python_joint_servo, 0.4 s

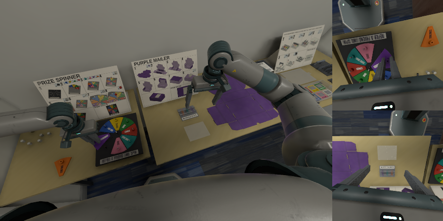R joints 53 46 -49 130 -103 115 -107, 462 -242 1019, 0 0 -100, 0 100 0, 128. L joints 76 63 -107 131 66 -73 80, 409 309 889, 0 0 -100, -11 99 0, 16. Torso joints 805. Base. Camera 125 -11 1518, 55 -9 -83, -17 -99 0
right.servo_j([0.922, 0.796, -0.864, 2.270, -1.795, 2.000, -1.876])
right.gripper.move(0.128)
left.servo_j([1.335, 1.091, -1.862, 2.293, 1.143, -1.281, 1.389])
left.gripper.move(0.016)
torso.move(0.805)
base.move(0.000, 0.000, 0.000)

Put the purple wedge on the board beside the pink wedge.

left.servo_j([1.260, 1.045, -1.816, 2.354, 1.088, -1.332, 1.901])
left.gripper.move(0.000)
